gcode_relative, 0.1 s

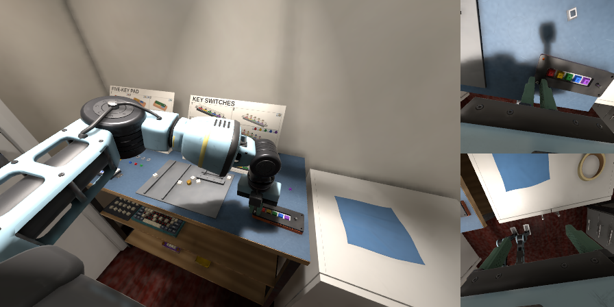R 415 -378 200, 0 0 -100, 0 -100 0, 110. L 489 42 38, 0 0 -100, -4 -100 0, 12. Base. Camera 195 28 470, 76 25 -60, 32 -95 0

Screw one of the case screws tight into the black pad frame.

T2 G91 G1 X0.0 Y0.0 Z0.0 A0.0 B0.0 C11.4 S11.7
